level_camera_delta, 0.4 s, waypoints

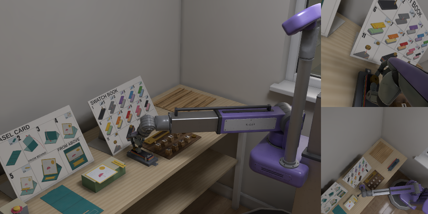R -125 1104 1733, -1 100 -1, -44 0 90, 3, tips 17 31 103, 18 65 105, 7 33 72, -8 30 66, -17 31 58. Base. Camera 1135, 0 45 90, 100 0 0

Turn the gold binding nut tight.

R499500498501592499497t501503499i500496499m500500500r500500498l501500501 B500500500
